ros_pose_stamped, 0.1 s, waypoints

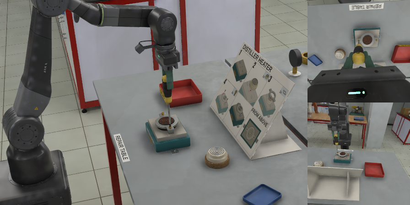R 565 23 252, 2 0 -100, -3 100 0, 31. Base. Camera 161 -1527 1007, 19 87 -46, 96 -25 -7
pose: {position: {x: 0.5652, y: 0.0234, z: 0.2523}, orientation: {x: -0.013, y: 1.000, z: 0.000, w: 0.010}}
gripper: {position: 0.0310}
base: {forward: 0.0000, left: 0.0000, turn_left: 0.000}

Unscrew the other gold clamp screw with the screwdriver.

pose: {position: {x: 0.5645, y: 0.0251, z: 0.2497}, orientation: {x: -0.259, y: 0.966, z: 0.002, w: 0.010}}
gripper: {position: 0.0000}
base: {forward: 0.0001, left: 0.0005, turn_left: 0.000}
